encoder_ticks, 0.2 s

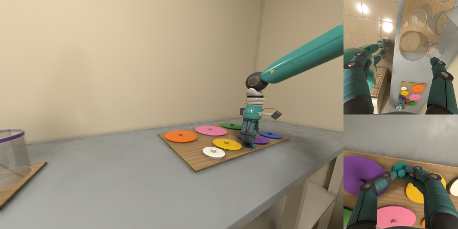R joints 80 104 -96 91 -72 64 88, 364 -572 895, -1 1 -100, -3 100 2, 16, tips 0 -17 146, 12 16 146, -12 16 146. L joints 134 79 -82 94 -55 113 44, 388 268 1271, 0 0 -100, 100 -8 0, 126, tips 0 75 145, 12 -74 147, -12 -74 147. Torso joints 474. Base. Head -35 10. Camera 184 -53 1083, 81 -57 -18, -57 -82 0
2959,3229,958,3087,1227,2775,3046,16,0,-17,146,12,16,146,-12,16,146,3568,2950,1110,3113,1417,3331,2554,126,0,75,145,12,-74,147,-12,-74,147,474,0,0,2048,1650,2163

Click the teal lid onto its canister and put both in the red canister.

2958,3228,957,3087,1227,2773,3046,14,0,-19,146,12,13,146,-12,12,146,3568,2949,1110,3113,1417,3331,2554,126,0,75,145,12,-74,147,-12,-74,147,474,0,0,2048,1650,2163
